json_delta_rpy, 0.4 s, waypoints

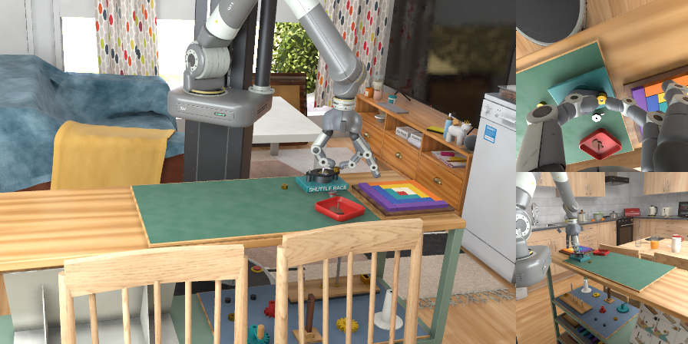R 267 513 906, 0 0 -100, -21 98 0, 10, tips 0 -18 158, 30 107 170, 0 15 160, -30 109 169. Base. Camera 1933 750 1494, -90 -26 -35, -29 95 6

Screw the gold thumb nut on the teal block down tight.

{"arm": {"position": {"x": 1.0, "y": -0.3, "z": -0.9}, "rotation": {"roll": 0.0, "pitch": 0.1, "yaw": -50.1}, "grip": 0.00, "thumb": {"thumb_x": 0.0, "thumb_y": 1.8, "thumb_z": -1.5}, "index": {"index_x": 0.0, "index_y": -1.2, "index_z": 0.8}, "middle": {"middle_x": 0.0, "middle_y": -3.3, "middle_z": -1.8}, "ring": {"ring_x": 0.0, "ring_y": -3.9, "ring_z": 2.4}}, "base": {"forward": 0.1, "left": 0.0, "turn_left": 0.0}}
